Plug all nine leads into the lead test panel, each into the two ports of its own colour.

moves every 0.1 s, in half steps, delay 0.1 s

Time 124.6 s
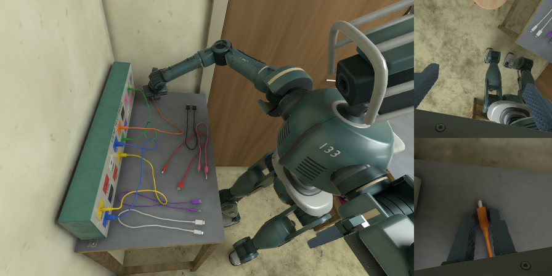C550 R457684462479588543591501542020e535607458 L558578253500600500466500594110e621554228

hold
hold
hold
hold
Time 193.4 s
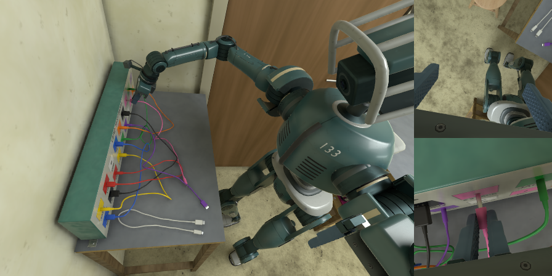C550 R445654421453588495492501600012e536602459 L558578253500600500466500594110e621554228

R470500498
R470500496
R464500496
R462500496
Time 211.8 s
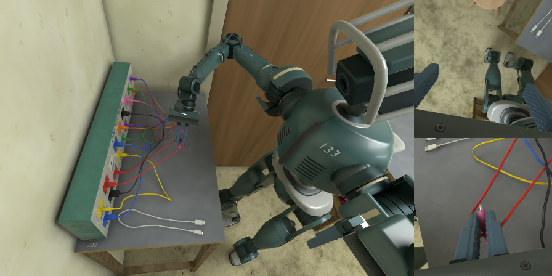C550 R497654371489578438401499516010e546601466 L558578253500600501466500594110e621554228

R478474607502578496500e588512531
R483476617504578494500e583514525
R508496506500500502500 B500500500
R523498487502478502500
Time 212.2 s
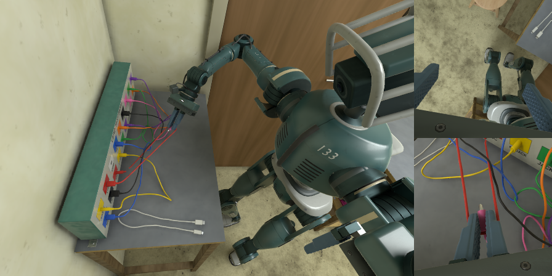C550 R488650384460575447421501561009e560603471 L557579251501600501465499594110e622555228

hold
R511492523
hold
R515496521506504496500
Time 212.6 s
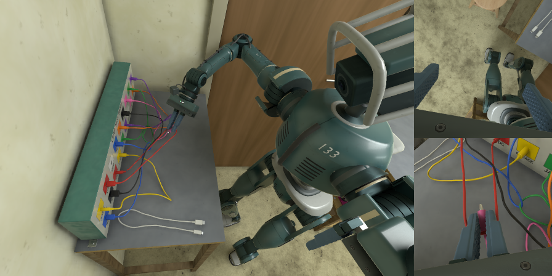C550 R489650380464573442415500553010e557602470 L557578253500600501466500594110e621554228

R513496519
R511498517
R511498517
R511496515
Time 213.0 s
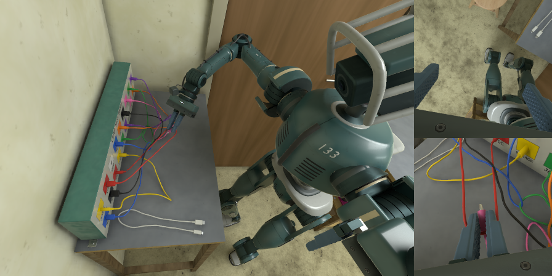C550 R489651380464573442415500553010e556602470 L557578252500600501466500594110e621554228

R509498515
R507498514
R507498512
R507498510
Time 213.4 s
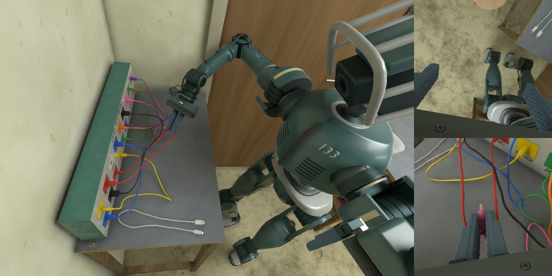C550 R488651380464573442415500553010e555602470 L558578253500600501466500594110e621554228

R507500510
hold
R507500510
R510514507
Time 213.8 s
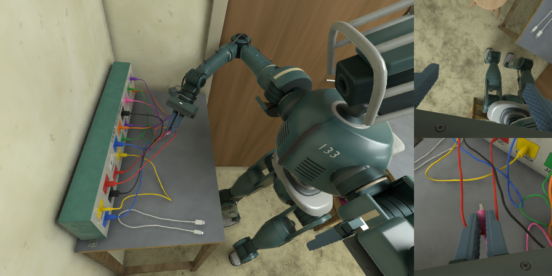C550 R488651380464574443415500553010e555602470 L558578253500600501466500594110e621554228

R514534501
R516554493506504496500
R517568485506506494500
R515578479508506494500
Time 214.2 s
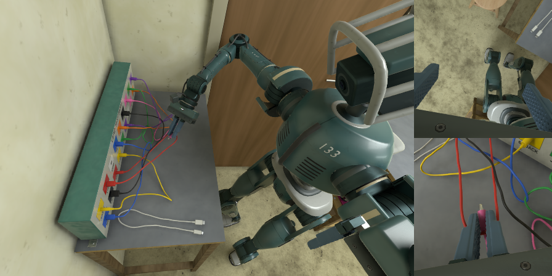C550 R490659379464575445417500555010e553602469 L558578253500600500466500594110e621554228

R511578479508506494500
R507578480508506494500
R505572484506506496500
R503562488
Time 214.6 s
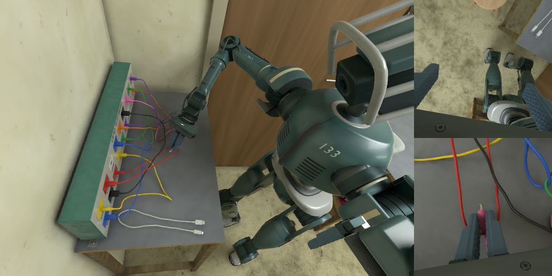C550 R492675375464580451419500559010e544604464 L558578253500600500466500594110e621554228

R500546494502500498510
R500528500
R502510502
R504486506506500496500
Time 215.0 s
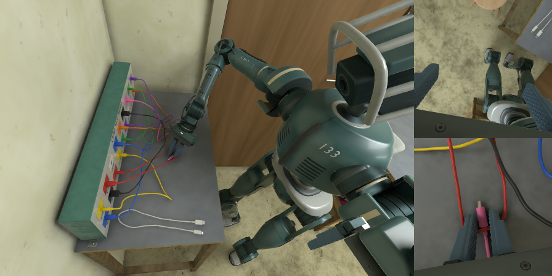C550 R491682373464580452420500560017e539607461 L558578253500600500466500594110e622554228

R505466510510500493500
R513460521517500489500
R524468535521500485500
R533486546523500483500
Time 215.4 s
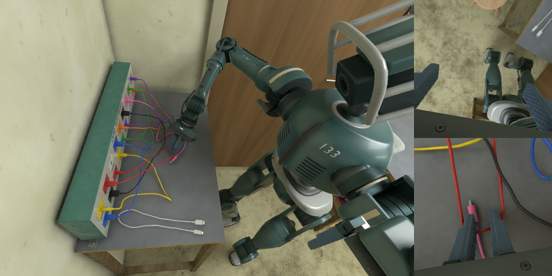C550 R493676375468585459420499560018e540605462 L558578253500600500466500594110e621554228

R541504553523500481500
R541516549519500483500
R537520542
R536520538513502487500
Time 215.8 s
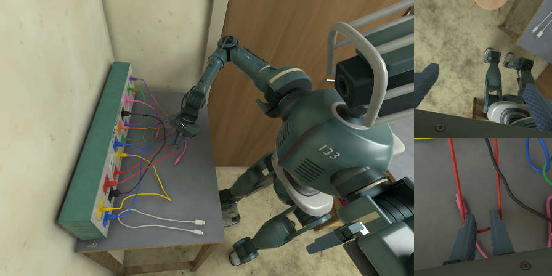C550 R494673378473589465419498559018e541603463 L557579252500600501465499594110e622554228

R504498504500500500500 B500500500
hold
hold
hold
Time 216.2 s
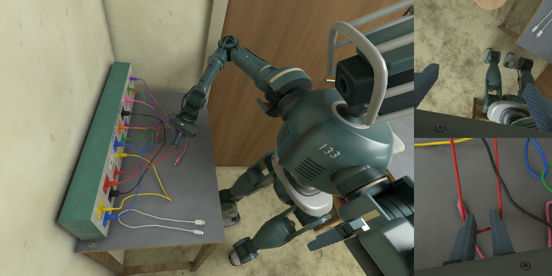C550 R493672377470587462419498559018e541603463 L558578253500600500465500594110e622554228

hold
R497508510502502492495
R482508507501502490500
R466504504
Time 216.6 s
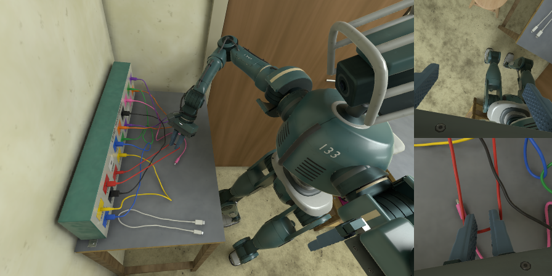C550 R492672377472588462419500559014e541603462 L558578253500600500465500594110e622554228

R454496497
R455482485
R466470474
R480456469
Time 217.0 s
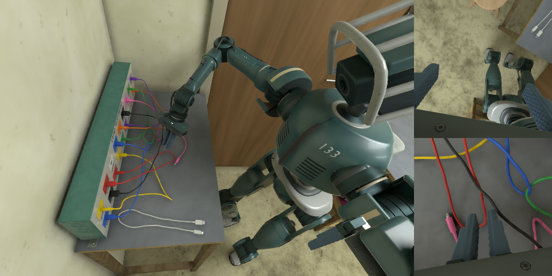C550 R484670376474589463419501559013e536603459 L558578253500600500465500594110e622554228

R494448472
R503446478
R509454487
R506472496
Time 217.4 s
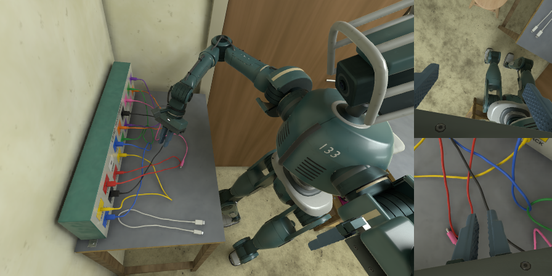C550 R483660371474589463419501559013e532601456 L558578253500600500465500594110e622554228

hold
R500498500
hold
R504502498500500500521
R524512495498500502500
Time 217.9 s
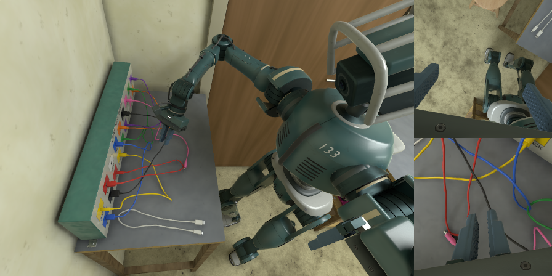C550 R483657370474589463419501559013e532601456 L558578253500600500465500594110e622554228

R551522493496500504500
R577536493490500507500
R593546490485500511500
R589554487485500509500
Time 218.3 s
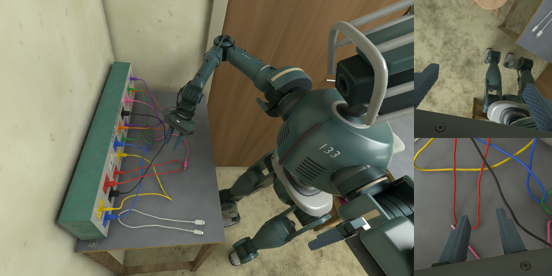C550 R492662369472587460419501559034e536602459 L558578253500600500465500594110e622554228

R573554486488500507500
R547552489492498504500e500508500
R525544491e491510491
R508526495e489506491
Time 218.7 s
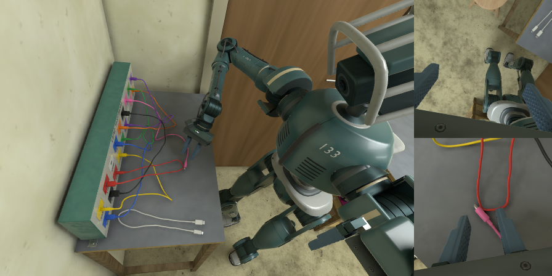C550 R508673367467582453419502559034e541606462 L558578253500600500465500594110e622554228

R504510498500500500500
R500500500
hold
R496502500
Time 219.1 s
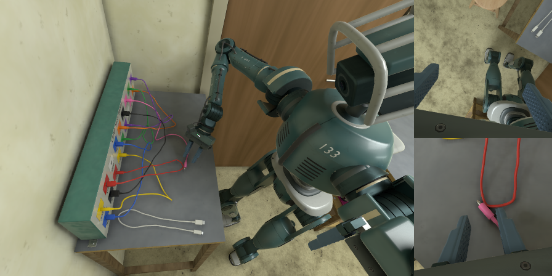C550 R509677366467581452419502559034e539606461 L558578253500600500465500594110e622554228

R490504499498502502500
R484508499498506504500
R486516499498506504500
R490522499498504504500
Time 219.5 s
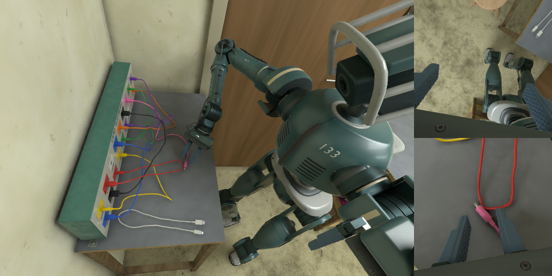C550 R507677366465581452420501560034e539607461 L558578253500600500465500594110e622554228

R496526500
R500524500
R502518496
R500510494
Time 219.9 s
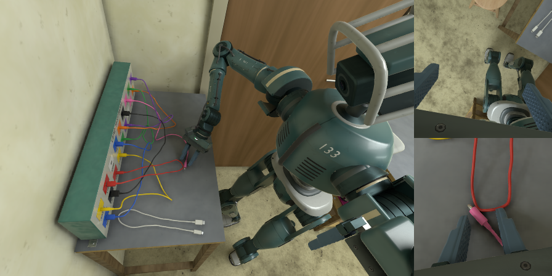C550 R506682366463580452421500562034e537609460 L558578253500600500465500594110e622554228

R498506492
R498502492
R498502494
R498502498500500500466
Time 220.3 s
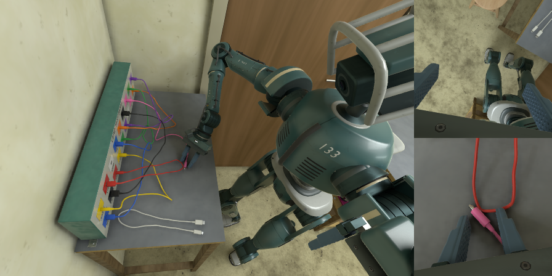C550 R506684365463580452421500562034e536610458 L558578253500600500465500594110e622554228

hold
hold
hold
hold
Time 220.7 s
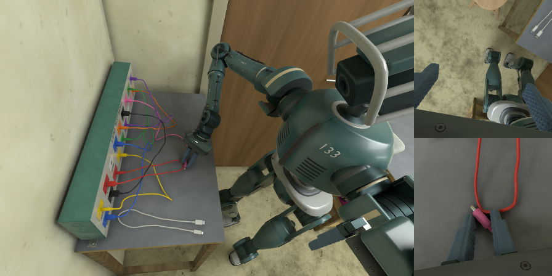C550 R506684364463580452421500561017e536610458 L558578253500600500465500594110e622554228

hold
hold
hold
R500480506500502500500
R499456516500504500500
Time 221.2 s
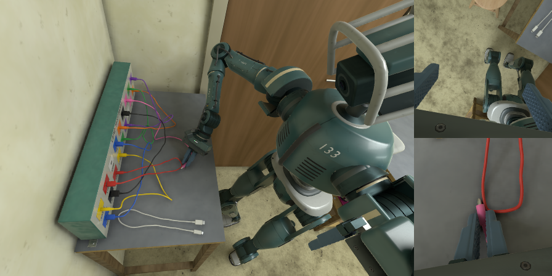C550 R506684364463580452421500562010e536610458 L558578253500600500465500594110e622554228

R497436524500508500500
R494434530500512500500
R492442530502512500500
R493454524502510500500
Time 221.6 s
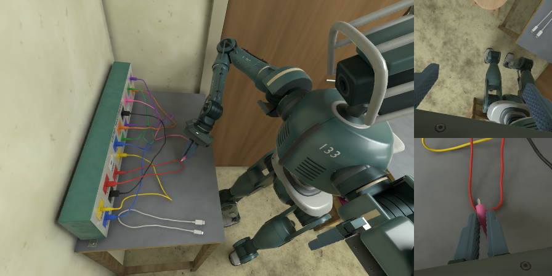C550 R505673369460580454425500566011e542606463 L558578253500600500465500594110e622554228

R495472514
hold
hold
hold
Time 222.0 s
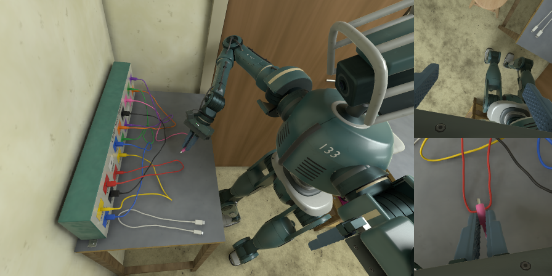C550 R504666372458580457428500569010e546604466 L558578253500600500465500594110e622554228

hold
hold
R499522512498500500500
R500544526498500498500
R502560532
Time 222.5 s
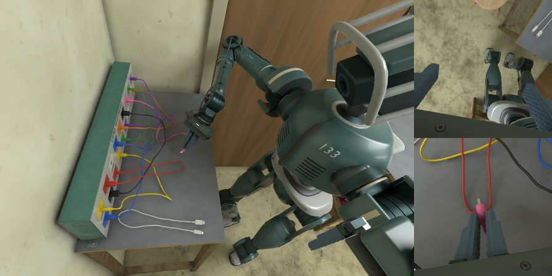C550 R504668372458580456428500569010e547604466 L558578253500600500465500594110e622554228

R502564528
R501558518500500502500
R502544508500498502510
R502524502500498500508
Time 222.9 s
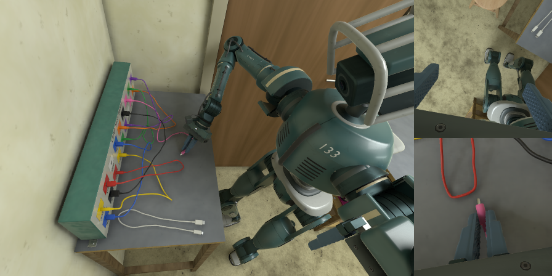C550 R504680378459580456428501569010e549605467 L558578253500600500465500594110e622554228

R498508498
R494500494502496500500
R491500489502492502500
R493502492
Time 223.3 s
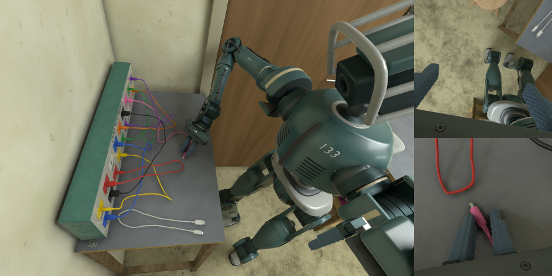C550 R504683378459580455426500568020e547606466 L558578253500600500465500594110e622554228

R496504496500498500500
hold
hold
hold
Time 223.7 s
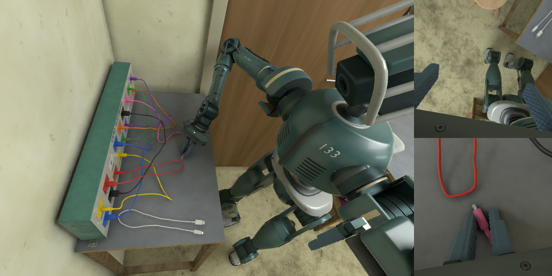C550 R503684377460580454425500566017e546607465 L558578253500600500465500594110e622554228

R500502500500500500483
hold
hold
hold
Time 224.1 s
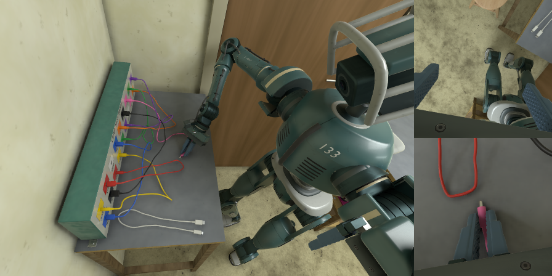C550 R503684377460579454425500566010e546607465 L558578253500600500465500594110e622554228

hold
hold
R497476510
R495448522500500498500
R487418541
